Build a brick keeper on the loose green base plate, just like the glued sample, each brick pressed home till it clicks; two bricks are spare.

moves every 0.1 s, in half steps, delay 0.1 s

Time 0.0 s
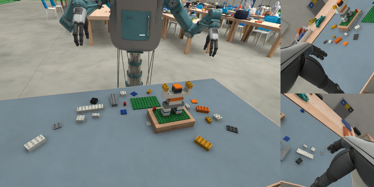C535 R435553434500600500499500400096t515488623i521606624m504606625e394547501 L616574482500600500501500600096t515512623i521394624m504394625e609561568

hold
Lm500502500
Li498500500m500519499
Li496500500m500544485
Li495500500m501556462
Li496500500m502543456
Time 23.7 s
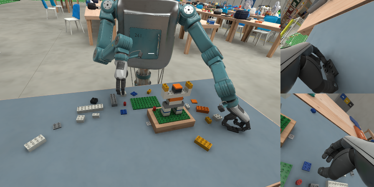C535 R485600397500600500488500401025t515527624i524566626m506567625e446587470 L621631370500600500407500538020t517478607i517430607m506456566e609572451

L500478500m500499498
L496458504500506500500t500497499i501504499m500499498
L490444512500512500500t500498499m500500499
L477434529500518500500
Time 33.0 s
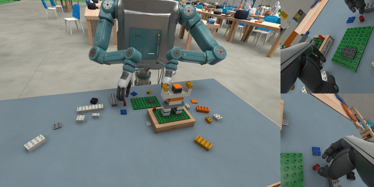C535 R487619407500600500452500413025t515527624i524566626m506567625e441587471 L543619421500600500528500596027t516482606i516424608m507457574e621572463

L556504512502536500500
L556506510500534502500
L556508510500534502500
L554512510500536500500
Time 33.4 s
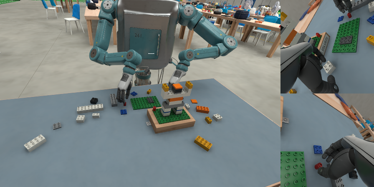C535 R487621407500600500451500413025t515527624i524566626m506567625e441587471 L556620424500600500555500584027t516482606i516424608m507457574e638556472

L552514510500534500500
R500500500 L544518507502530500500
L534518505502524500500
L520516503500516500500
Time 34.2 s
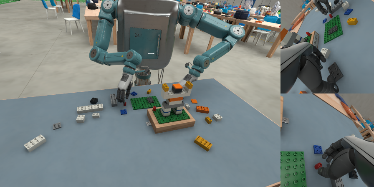C535 R487621407500600500451500413025t515527624i524566626m506567625e441587471 L568625426500600500578500563027t516482606i516424608m507457574e643547477

R500498500500504500500
R500496500500508500500
R502494500500516500500
R502496498500520500500
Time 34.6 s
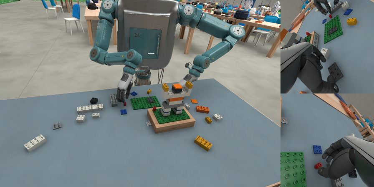C535 R487620407500600500447500415025t515527624i524566626m506567625e443588471 L568625426500600500578500563027t516482606i516424608m507457574e643547477

R500500498500520500500
R500504500500518502500
R500504500500514502500
R500504500500508500500
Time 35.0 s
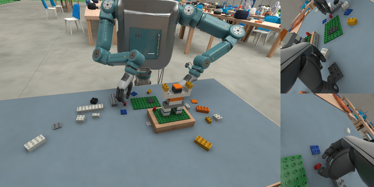C535 R487620407500600500436500423025t515527624i524566626m506567625e448588470 L568625426500600500578500563027t516482606i516424608m507457574e643547477

hold
R500502500500502500500
hold
hold
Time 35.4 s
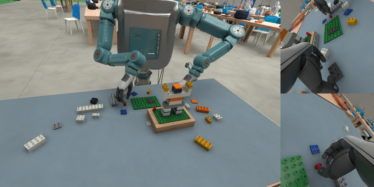C535 R487621406500600500433500425025t515527624i524566626m506567625e448588470 L568625426500600500578500563027t516482606i516424608m507457574e643547477

R500504500500508500500
R500508500500518500500
R502510500500524500500e520498495
R500512500500522500500
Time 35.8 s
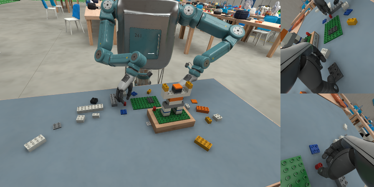C535 R487622406500600500427500431025t515527624i524566626m506567625e451588470 L568625426500600500578500563027t516482606i516424608m507457574e643548477

R500520500500514500500
R500528500t500503500i500496500m500497500
R500524500t500505500i500494500m500495500
R500512500t500505500i500494500
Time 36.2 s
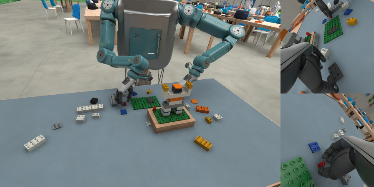C535 R487627406500600500421500438022t515528624i524565626m506565625e453588471 L568625426500600500578500563027t516482606i516424608m507457574e643548477

Rt500505500i500494500m500495500
Rt500504500i500494500m500495500
Rt500504500i500494500m500495500
Rt500499500i500495499m500495500
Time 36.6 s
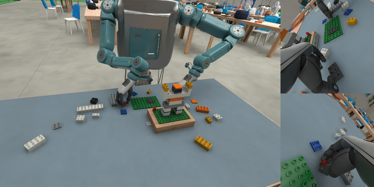C535 R487627406500600500422500438011t515533625i524558626m506559625e453589471 L568625426500600500578500563027t516482606i516424608m507457574e643548477

Rt500503499i500497499m500499499
Rt501508497i499496498m500498498
Rt501515496i499495498m500497498
Rt502515496i498494498m500495498
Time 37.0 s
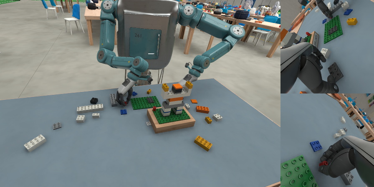C535 R487627406500600500422500438009t515533624i524556626m506558625e453589471 L568625426500600500578500563027t516482606i516424608m507457574e643548477

hold
Rt502512496i498493497m500494497
Ri498492497
R500492500
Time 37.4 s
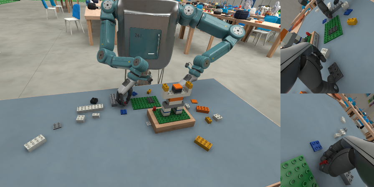C535 R487627406500600500422500438007t515535624i524556626m507558625e453589471 L568625426500600500578500563027t516482606i516424608m507457574e643548477

R502482502500498500500
R510474512500490500500
R517470525500484500500
R527468541500476500500
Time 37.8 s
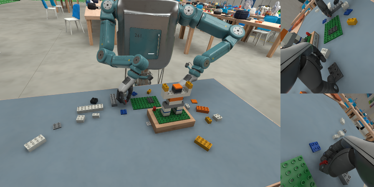C535 R489623408500600500425500434008t515535624i524556626m507558625e452589471 L568625426500600500578500563027t516482606i516424608m507457574e643548477

R534472549500472500500
R535486545500474500500
R525502533502482500500
R513514518502490500500e494502506
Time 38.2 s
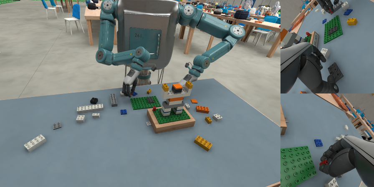C535 R495619417500600499438500422008t515535624i524556626m507558625e450591474 L568625426500600500578500563027t516482606i516424608m507457574e643548477

R506518506
R500514500
hold
hold
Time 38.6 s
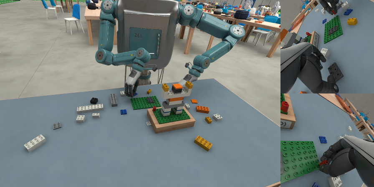C535 R496622419500600500440500420008t515535624i524556626m507558625e450591475 L568625426500600500578500563027t516482606i516424608m507457574e643547477

hold
R500506498498500500500
R500512498
R498512500498500498500
R498510500
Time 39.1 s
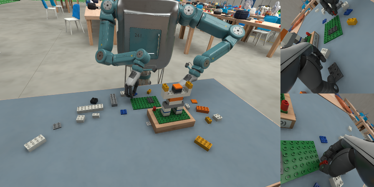C535 R496623419500600499440499420008t515535624i524556626m507558625e449591476 L568625426500600500578500563027t516482606i516424608m507457574e643547477

R500508500
R500508500
R500506500
R500506500
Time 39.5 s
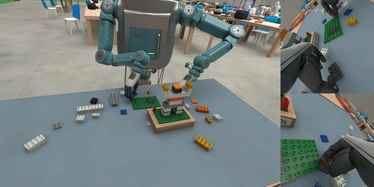C535 R496625419501600499440500420008t515535624i524556626m507558625e449592476 L568625426500600500578500563027t516482606i516424608m507457574e643547477

R500508500
R500512500
R500514502
R500512502
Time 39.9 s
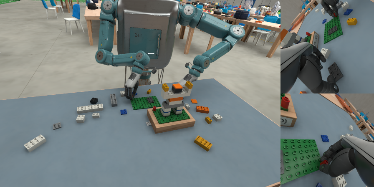C535 R496626418501600499440499420007t515535624i524556625m507558625e449592476 L568625426500600500578500563027t516482606i516424608m507457574e643547477

hold
hold
R500502502
R498496500
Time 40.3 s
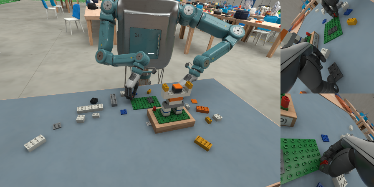C535 R496626419501600498440499420007t515535624i524556626m507558625e449592477 L568625426500600500578500563027t516482606i516424608m507457574e643548477

R496496498
R494496496
R496500498
hold
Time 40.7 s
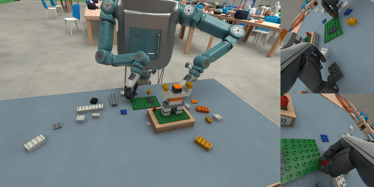C535 R495625418501600499440500420007t515535624i524556626m507558625e449592476 L568625426500600500578500563027t516482606i516424608m507457574e643547477

R500502500
hold
R500502498
hold
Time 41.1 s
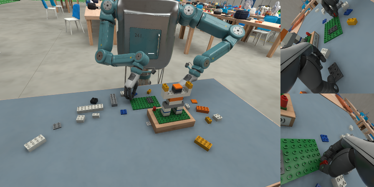C535 R495626418501600499440500420007t515535624i524556626m507558625e449592476 L568625426500600500578500563027t516482606i516424608m507457574e643547477

R502500500
R502500502
R500500502
R498500502
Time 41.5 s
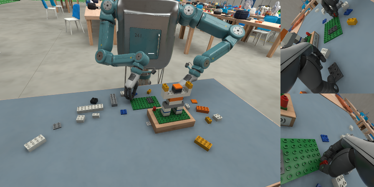C535 R495626418501600499440500420007t515535624i524556626m507558625e449592476 L568625426500600500578500563027t516482606i516424608m507457574e643547477

R498500500
R500502498
R500504498
R500506500
R500508500
R500510500
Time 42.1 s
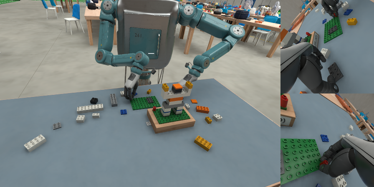C535 R495626418501600498440499420007t515535624i524556625m507558625e449592477 L568625426500600500578500563027t516482606i516424608m507457574e643547477

R500514500
R500516502i499494498m499495498
hold
hold
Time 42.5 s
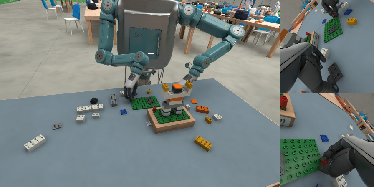C535 R495626418501600498440499420007t515534624i524555625m506557624e448592477 L568625426500600500578500563027t516482606i516424608m507457574e643547477

R500504502
R500496500
R498496498
R496496496
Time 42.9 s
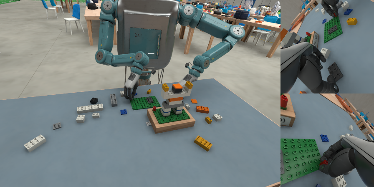C535 R495626418501600499440500420007t515535624i524556626m506558625e449592476 L568625426500600500578500563027t516482606i516424608m507457574e643548477

R496500498 L500500500
hold
R498502500
R498502498
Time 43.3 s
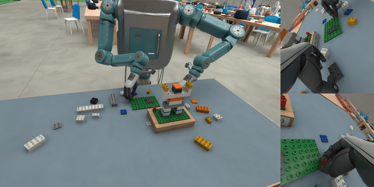C535 R494626418501600499440500420007t515535624i524556626m506558625e448592477 L568625426500600500578500563027t516482606i516424608m507457574e643547477

hold
R502500498
R502500500
R502500504
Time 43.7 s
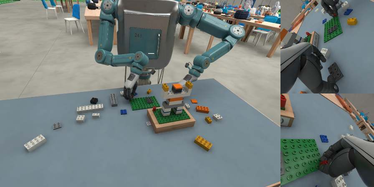C535 R495626417501600499440500420007t515535624i524556626m506558625e448592476 L568625426500600500578500563027t516482606i516424608m507457574e643548477

R500500504
R498500502
R498502500
R500502498
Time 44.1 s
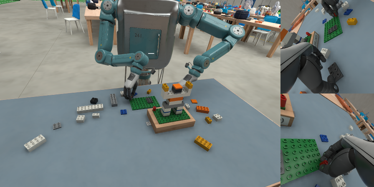C535 R494626418501600499440500420007t515535624i524556626m506558625e448592477 L568625426500600500578500563027t516482606i516424608m507457574e643548477

R500504498
R500506498
R500510500
R500512500
R500516500
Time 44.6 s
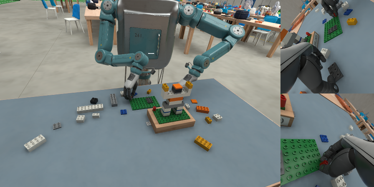C535 R494626418501600498440499420007t515534624i524555625m506558625e448592477 L568625426500600500578500563027t516482606i516424608m507457574e643547477

R500518500
hold
hold
R500506502e496498496
R500496502
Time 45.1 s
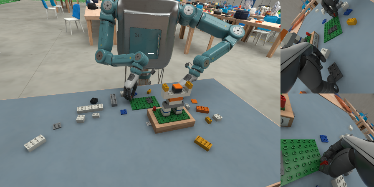C535 R494626417501600498440499420007t515534624i524555625m506557624e448592477 L568625426500600500578500563027t516482606i516424608m507457574e643548477

R500490500t501513496i498493497m500495498
R500484500
R500488500
R500494500
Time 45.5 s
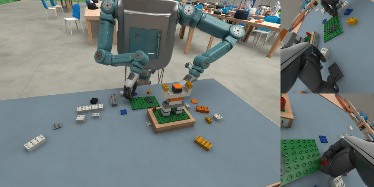C535 R494624418501600499440499420007t515534624i524555625m506557625e448591476 L568625426500600500578500563027t516482606i516424608m507457574e643548477

hold
hold
hold
R500504500t502518494i498490497m500492497
R500514500t502520493i498490496m500492496
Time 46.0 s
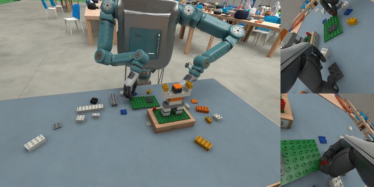C535 R494623418501600499440500420007t515534624i524555625m506557625e448591476 L568625426500600500578500563027t516482606i516424608m507457574e643548477

R500522500i498489496m500491496
R500524500
R500522500m499491496
R500524502
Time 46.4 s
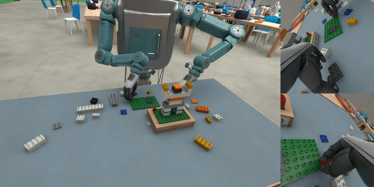C535 R494626417501600498440499420006t515535624i524554625m507557625e448592477 L568625426500600500578500563027t516482606i516424608m507457574e643547477

hold
R500522502
hold
R498520504
